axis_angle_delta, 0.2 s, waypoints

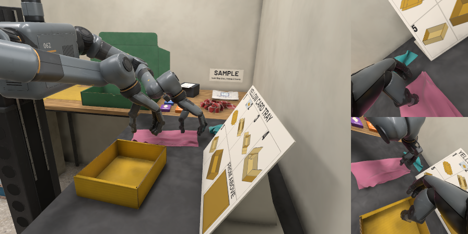R 464 -110 126, -13 -8 -99, 83 53 -15, 47, tips 17 15 123, 26 79 125, 6 78 125, -15 79 121. L 607 82 45, -5 -1 -100, -100 -8 5, 51, tips 17 -13 123, 27 -80 125, 6 -81 124, -16 -81 121. Base. Camera 680 -813 444, -14 92 -35, 99 16 1

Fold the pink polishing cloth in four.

right position: 0.5 -0.7 0.0; rotation: 0.18 -0.74 -0.65 0.3; gripper: 4.6; thumb: 0.0 0.0 0.0; index: 0.0 0.0 0.0; middle: 0.0 0.0 0.0; ring: 0.0 0.0 0.0
left position: 0.0 -0.1 -0.4; rotation: 0.05 -0.05 1.00 1.3; gripper: 5.1; thumb: 0.0 0.0 0.0; index: 0.0 0.0 0.0; middle: 0.0 0.0 0.0; ring: 0.0 0.0 0.0
base: 0.0 0.0 0.0
